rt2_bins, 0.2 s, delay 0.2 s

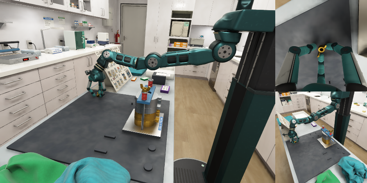R 734 4 906, 0 0 -100, -83 -55 0, 31, tips 0 -24 153, 21 12 152, -20 12 153. Base. Camera 397 826 1287, 10 -92 -38, -99 -13 5

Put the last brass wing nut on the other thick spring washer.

0 128 128 128 128 128 128 246 128 130 128 125 126 128 130 126 128 128 128 128
